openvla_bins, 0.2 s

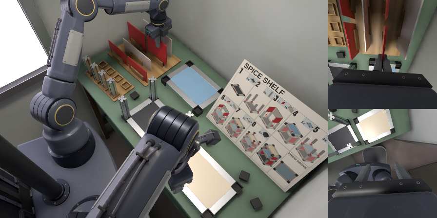R 14 156 610, 0 54 84, 40 77 -49, 70. L -22 -295 1157, 0 53 85, 74 -57 36, 3. Base. Camera 1746, 0 -53 -85

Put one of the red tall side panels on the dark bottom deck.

128 128 128 128 128 128 162 130 136 105 128 137 143 0 128 128 128
